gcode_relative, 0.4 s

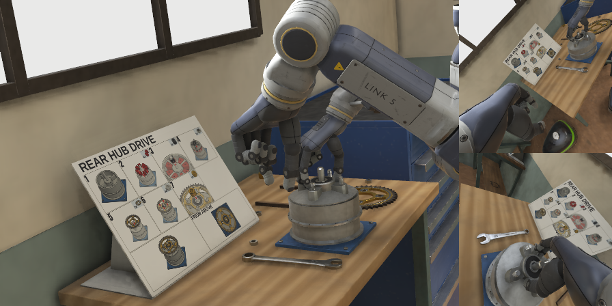R 421 -51 130, 0 -1 -100, 86 50 0, 50, tips 16 15 124, 24 80 125, 6 80 125, -10 43 56, -22 42 51. L 394 420 283, 0 0 -100, -77 64 0, 17, tips 15 -24 124, 15 -70 126, 6 -43 74, -10 -40 66, -21 -39 59. Base. Camera 171 1263 544, 32 -92 -24, -95 -29 -12

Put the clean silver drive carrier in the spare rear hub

T1 G91 G1 X-0.8 Y0.4 Z-2.0 A0.0 B0.0 C0.0 S51.1
T1 M100 (thumb) -2.8 -35.6 9.9
T1 M100 (index) 1.5 19.6 2.9
T1 M100 (middle) 0.2 19.7 5.2
T2 G91 G1 X0.0 Y0.0 Z0.0 A0.0 B0.0 C0.0 S17.2
